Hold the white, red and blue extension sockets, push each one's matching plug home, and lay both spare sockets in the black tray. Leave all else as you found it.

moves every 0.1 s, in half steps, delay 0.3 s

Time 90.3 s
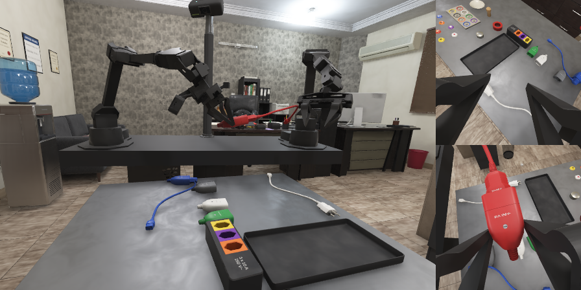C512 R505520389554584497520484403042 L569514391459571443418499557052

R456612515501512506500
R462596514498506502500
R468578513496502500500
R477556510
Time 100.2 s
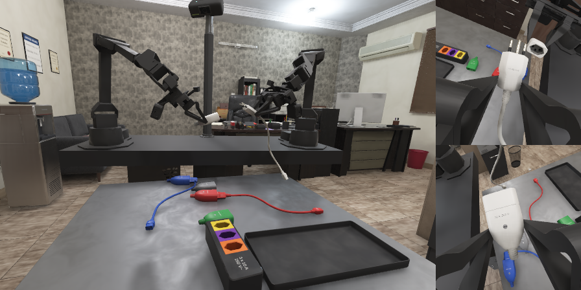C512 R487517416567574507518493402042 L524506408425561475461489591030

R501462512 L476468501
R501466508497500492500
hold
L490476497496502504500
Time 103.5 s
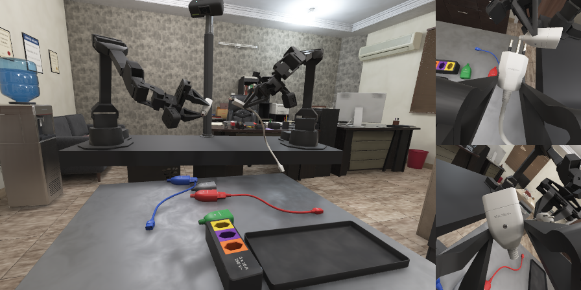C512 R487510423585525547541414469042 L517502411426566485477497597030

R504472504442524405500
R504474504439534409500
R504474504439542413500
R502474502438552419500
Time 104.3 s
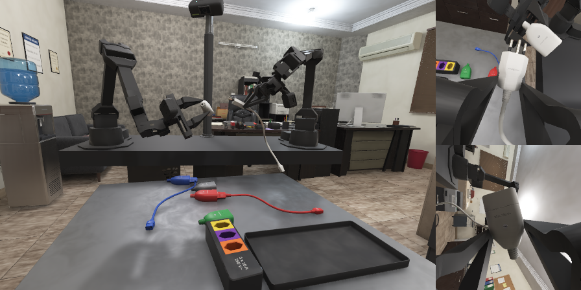C512 R488505424586464537451423540042 L517501411426566485477497597030

R498478500442572441500 L488506515500500496500
R498478500449566450500 L483518524503502494500
R500478498458558459500 L478526534503502492500
R500478498469544468500 L476526536503502492500
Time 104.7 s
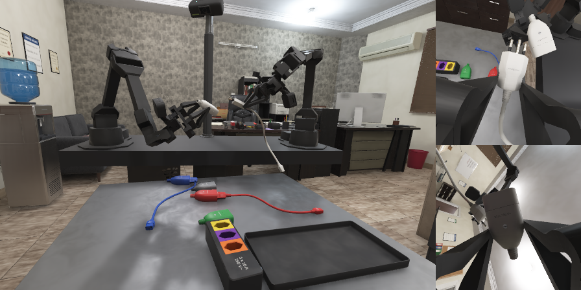C512 R488503424579443523452465580042 L517502411427566485477497597030

R500480500477532475500 L476524534501502492500
R500482500484522482500 L479520530501502494500
R500482500489514487500 L483514522500502496500
L486508517
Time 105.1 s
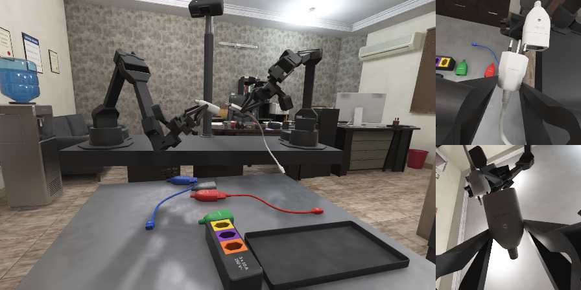C512 R488502424571431513478495597042 L514506414430570487477496597030

L489502513
R502484502495502493500 L491500509500500500500
L491496509
hold
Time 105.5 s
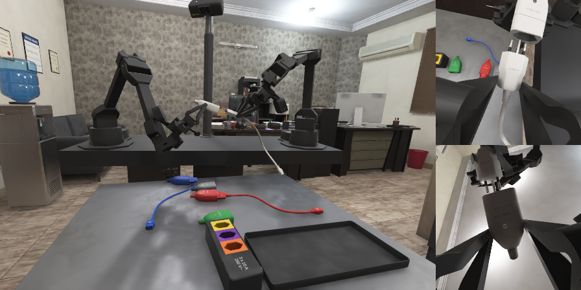C512 R488502424569428510487502599042 L512510418432572488478496598030

hold
hold
L496490502498500502500
hold
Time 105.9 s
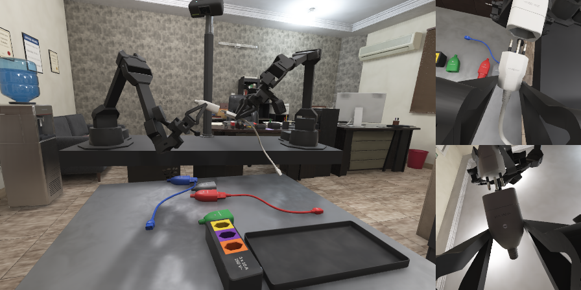C512 R488502424568428510488503599042 L511511419433573488478495598030

hold
hold
hold
hold
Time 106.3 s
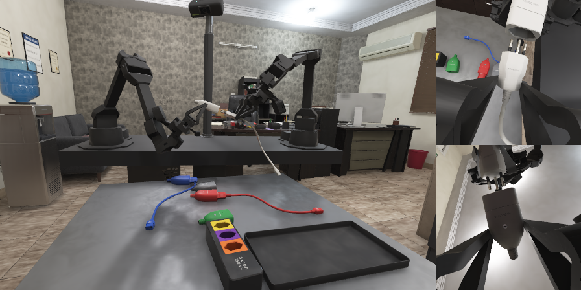C512 R488502424568428510488503599042 L511511419433573488478496598030

hold
hold
hold
hold
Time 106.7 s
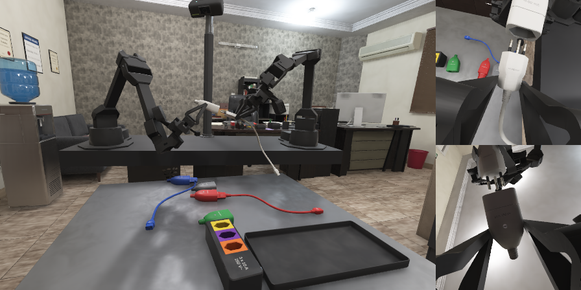C512 R488502424568428510488503599042 L511511419433573488478496598030

L484478498498502504500
L474468495497504506500
L464462494
L460458496
L460464498
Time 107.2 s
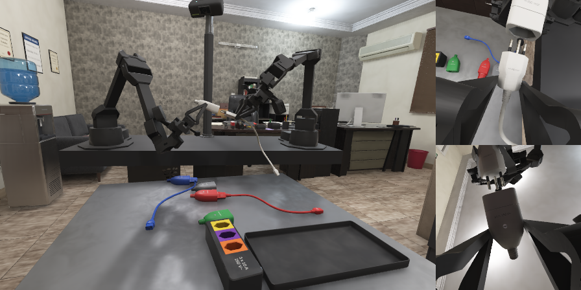C512 R488502424568428510488503599042 L511511419433573488478496598030

L462466498
L466470498
L472470497
L476472497
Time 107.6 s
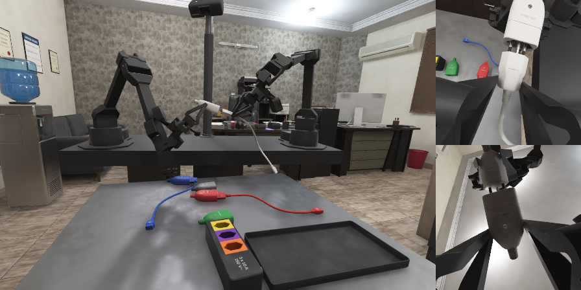C512 R488502424568428510488503599042 L507509419432573490480495598030

R502486504 L478472498
R505488511496498496500 L475468503495502508500
R510490517498496498500 L473466509
L473464511495504510500
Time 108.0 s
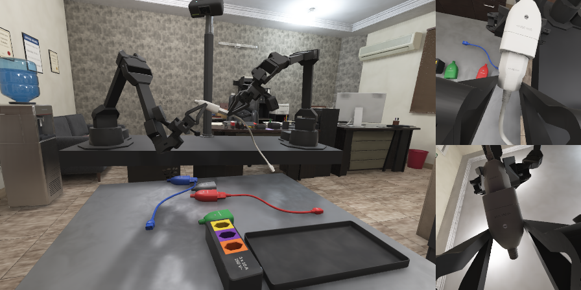C512 R488502424568428510488503599042 L504508419432573490480495598030

hold
hold
hold
R510490517
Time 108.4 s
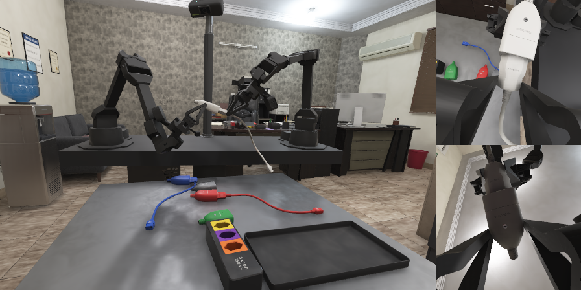C512 R488502424568428510488503599042 L503508419432573490480495598030

hold
hold
hold
hold
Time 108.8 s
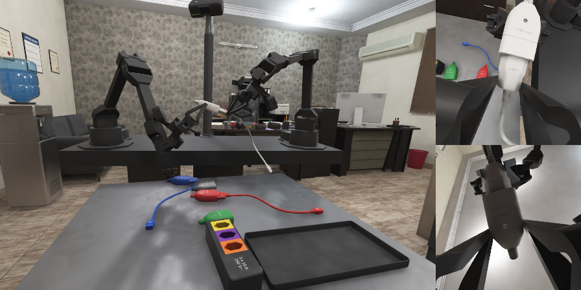C512 R488502424568428510488503599042 L503508419432573490480495598030

hold
R516492524498494500500 L470456515493504511500
R519494532498492502500 L464448520493506511500
R524498539498490504500 L455440525493506513500
R529502545 L446434532492508515500
R534506554497486506500 L437424539492510519500
R538512558499486508500 L433418543490510521500
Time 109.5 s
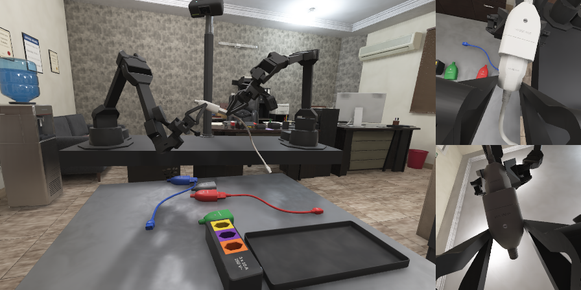C512 R488502424568428510488503599042 L503508419432573490480495598030

R543518565499484510500 L424412550489512523500
R549522572499482512500 L418406555489512525500
R552524574 L413404557
R552526576 L411404559491514527500
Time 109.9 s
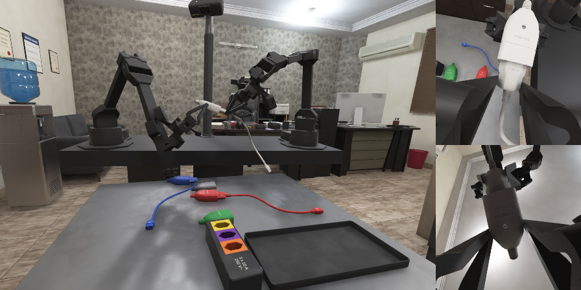C512 R489502425569428510488503599042 L502507420432573490481496598030

L413406557
R546524573 L418408555491514525500
R534510554499486508500 L436424537492510521500
R523496531498492502500 L458446518495506513500
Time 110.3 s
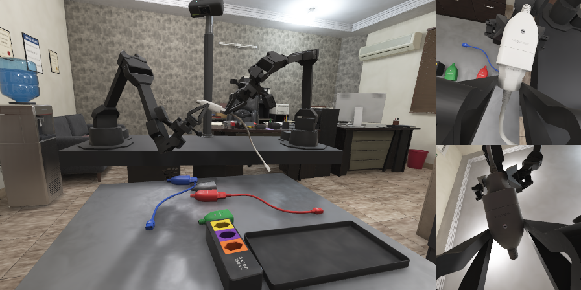C512 R490502425568428510488503599042 L502507419433573489480496598030

R507482507496498496500 L482468498495500508500
R493470489497504492500 L502486482498496502500
R490468485497504490500 L506492481
R491468487
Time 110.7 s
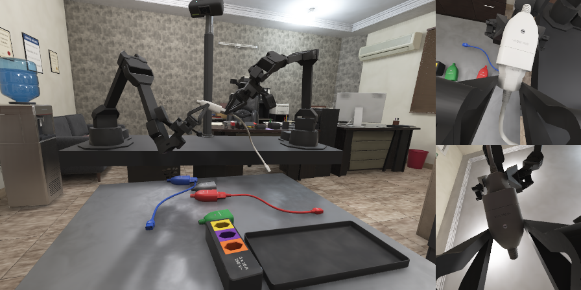C512 R490502424568428510489503599042 L502507419433573490480496598030

R497472494497502492500 L499484488498498504500
R500476502497500494500 L490478495495500506500
R502478504 L490476497
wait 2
L490476497495500506521
R502480504498500496500 L492474497
L504454496
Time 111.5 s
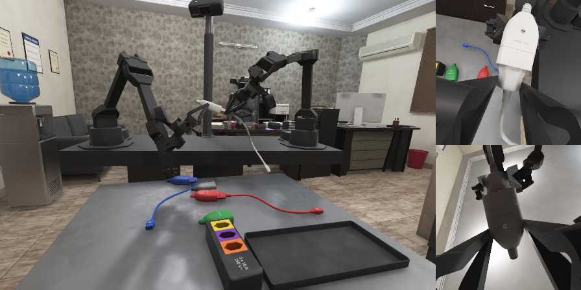C512 R490502424568428510489503599042 L502507419433573490480496598030

L521432496493498505500
L549420493493494505500
R500478502498498496500 L578414482493484505500
R496472496504488504500 L604440469495474506500
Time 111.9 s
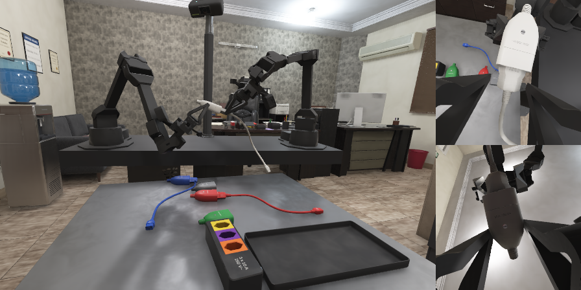C512 R490502424569428510489503599042 L502507419433574490481495598051

R495464487511476513500 L619474457495466506500
R493460471523462531500 L625496445495460506500
R493458455533452544500 L627504439493456507500
R496462445542448561500 L630508438493454505500
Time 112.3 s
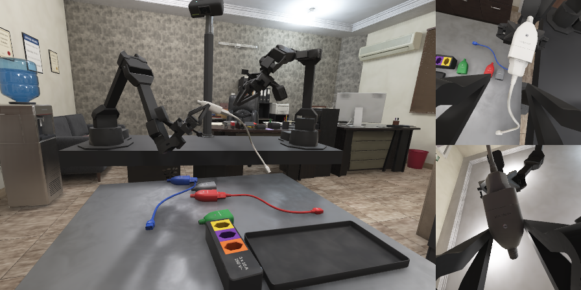C512 R490503424570430510485500599042 L513500417434573484473496596051

R499464439547450571500 L632512436491454505500
R499464437550458580500 L630514436491454505500
R501462434551470586500 L630516438489454505500
R502460430551486588500 L625514441490454503500
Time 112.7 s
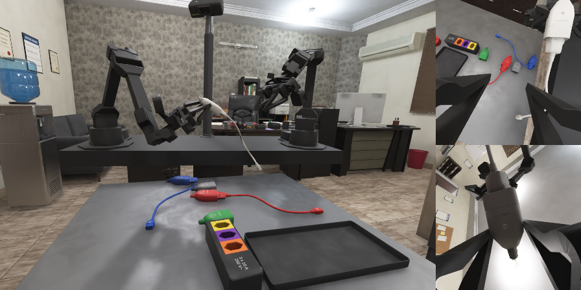C512 R490501418584448518463471588042 L533504408438572469452497588051

R502460426549504590500 L619514445490456501500
R502458424549524586500 L604514451492462501500
R504454422547540582500 L587516457496468502500
R503452420551554568500 L568510467496476502500
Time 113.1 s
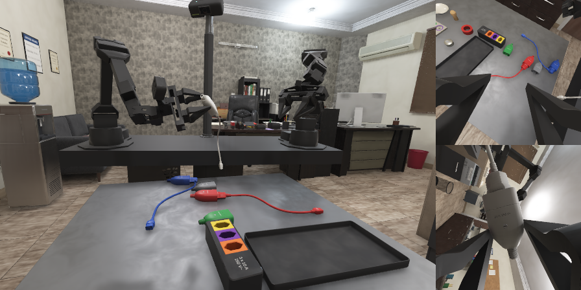C512 R491502408597488523476426563042 L552509398448571453432498574051

R501454420554562556500 L549508477498482500500
R502468428560564545500 L532502485498488500500
R503480432567562535500 L519498490
R501484438573558530500
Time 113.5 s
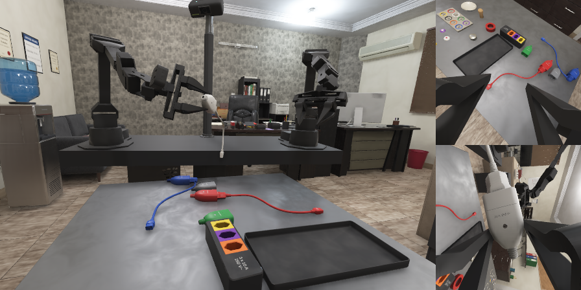C512 R491503396595530507527409531042 L566513392456570444421499561051

R498492441579554529500
R495506449585548535500 L507494495
R493510457584546541500
R494522465581548551500
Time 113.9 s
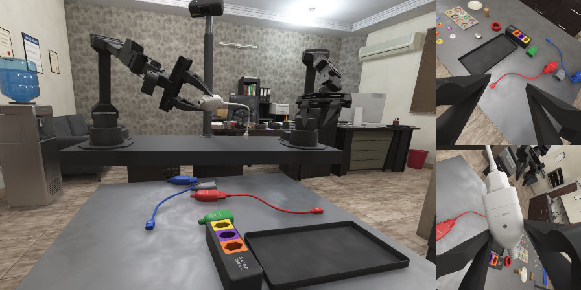C512 R491504386585553493550417477042 L568514391458571443419500559051

R499536476572552558500
R504560482560556563500
R511584487546554561500
R523604492529544549500
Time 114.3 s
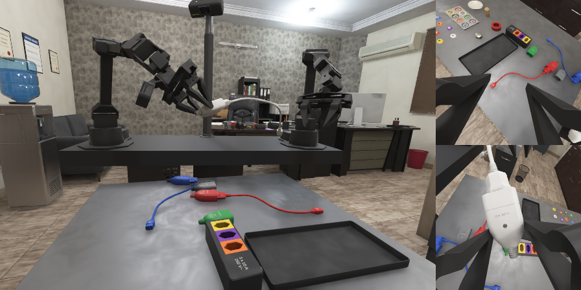C512 R490510381568573504553455428042 L569514391458571443419500559051

R529618493514532536500
R529622495504516523500
R525618497497506512500
R524602499493500505500
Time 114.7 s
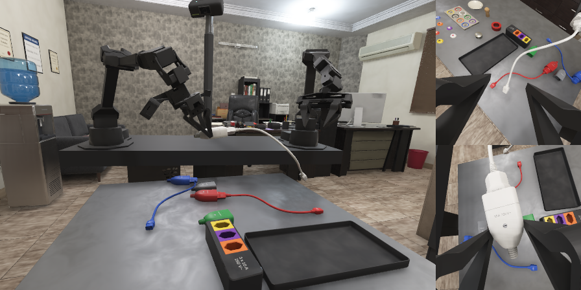C512 R490527379542590511536495407042 L569514391458571443419500559051

R522584498
R520564502
R516542502496496500500
R514520500
